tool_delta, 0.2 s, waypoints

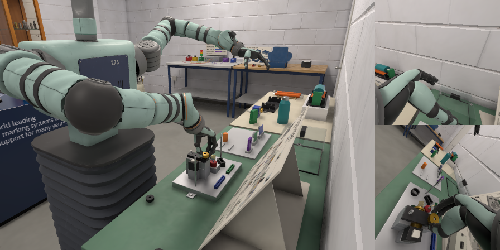R 49 363 686, -2 100 -1, 83 2 56, 17, tips 11 26 104, 21 56 105, 6 55 105. L 289 130 1009, 12 64 -76, -99 0 -15, 81, tips 13 9 104, 18 -86 105, 4 -88 105. Base. Camera 469, -1 36 93, 100 2 0

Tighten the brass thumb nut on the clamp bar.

R502500500499500551486t504526489i497487495m499484494 L500502500500500501500t500501500i500498500m500501500 B500500500
